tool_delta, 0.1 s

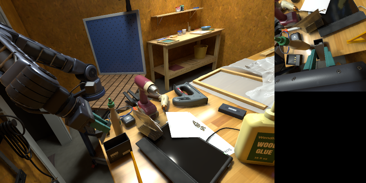R -153 306 337, 47 85 24, 45 0 -89, 24. Camera 1396, -7 49 87, 99 14 0

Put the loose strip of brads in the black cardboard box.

R491490533500510500494
